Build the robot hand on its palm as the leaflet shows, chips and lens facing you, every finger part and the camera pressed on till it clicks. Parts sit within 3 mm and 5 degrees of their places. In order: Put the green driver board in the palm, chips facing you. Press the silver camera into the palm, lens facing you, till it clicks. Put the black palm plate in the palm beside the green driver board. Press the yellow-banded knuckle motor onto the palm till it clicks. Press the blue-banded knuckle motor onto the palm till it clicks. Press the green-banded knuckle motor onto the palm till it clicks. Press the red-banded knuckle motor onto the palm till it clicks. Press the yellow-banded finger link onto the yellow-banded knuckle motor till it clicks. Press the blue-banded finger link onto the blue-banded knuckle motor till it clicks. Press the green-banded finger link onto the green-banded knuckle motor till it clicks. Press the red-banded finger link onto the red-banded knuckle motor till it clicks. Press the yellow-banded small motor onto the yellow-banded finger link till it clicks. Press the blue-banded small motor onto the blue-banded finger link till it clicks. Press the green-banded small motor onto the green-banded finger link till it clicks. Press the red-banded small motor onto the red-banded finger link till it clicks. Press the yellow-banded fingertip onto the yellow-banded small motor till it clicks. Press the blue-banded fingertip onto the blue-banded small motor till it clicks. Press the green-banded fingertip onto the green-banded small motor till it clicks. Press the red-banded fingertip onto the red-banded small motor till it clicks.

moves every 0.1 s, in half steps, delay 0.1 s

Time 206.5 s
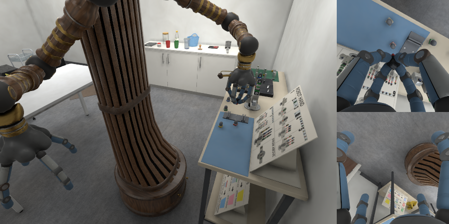C534 R395618339500600500543500590196t500390679i609500679m500609679r391500679e358563436 L590621456500600500428500569015t500518677i518500678m500483678r481500678e595540560

L575444579503486500500e494460568
L576446578503484500500e491462564
L578450579500484500500e489462561
L578454579500484500500e486466558
L578456579502484499500e486466551
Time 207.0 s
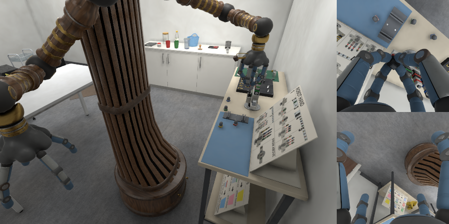C534 R395618340500600500543500590196t500390679i609500679m500609679r391500679e358563436 L612606478500600500419500558015t500518677i518500678m500483678r481500678e593529580

L579462581502484499500e485470546
L579470581500484500500e484474542
L567490572500486500500e484488532
L553506557502488499500e487496522
L530520533502492499500
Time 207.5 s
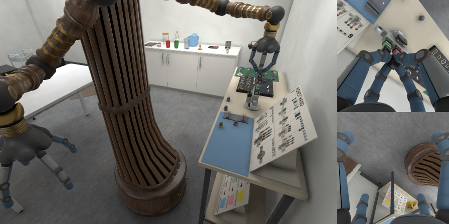C534 R395617340500600500543500590196t500390679i609500679m500609679r391500679e358563436 L633598499500600499411500546015t500518677i517500678m500483678r481500678e588522593

L511524512
L500516503
hold
Li462501472m501537472r539499471
hold
